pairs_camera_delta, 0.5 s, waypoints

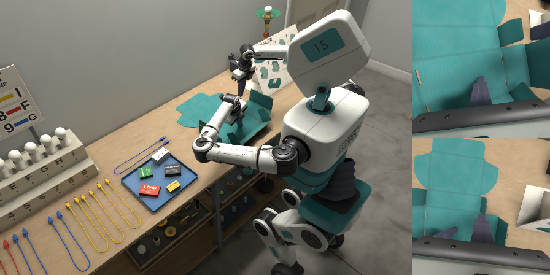R 182 -234 1660, -4 65 76, 71 -51 48, 0. L 177 -68 1631, 26 37 89, 65 -75 13, 0. Base. Camera 1858, -6 -72 -69

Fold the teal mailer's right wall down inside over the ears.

R: position x=-58 y=-15 z=+76 rotation rx=+3.3 ry=-2.7 rz=+1.3 grip=+1 | L: position x=+2 y=+9 z=+6 rotation rx=-0.8 ry=+0.1 rz=+0.1 grip=+1 | base forward=+0 left=+0 turn_left=+0.0
